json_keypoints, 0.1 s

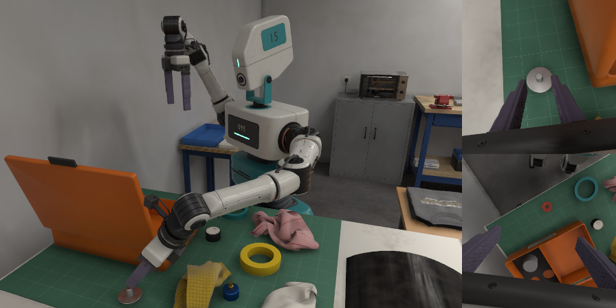R 363 -85 389, 0 0 -100, 0 100 0, 128. L 683 332 78, 36 -49 -80, -80 -60 1, 41. Base. Camera 848 1012 629, -51 -79 -34, -84 54 -1
{"right": {"points": [363.3, -85.0, 509.5, 362.7, -158.5, 389.2, 363.4, -10.5, 389.8]}, "left": {"points": [639.7, 390.8, 173.3, 657.9, 313.9, 78.0, 707.1, 350.6, 77.5]}, "base": [0.0, 0.0, 0.000]}

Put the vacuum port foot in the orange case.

{"right": {"points": [363.5, -85.2, 509.4, 362.8, -158.6, 389.0, 363.5, -10.6, 389.7]}, "left": {"points": [650.8, 379.4, 150.8, 667.0, 300.6, 56.7, 717.8, 335.1, 56.5]}}
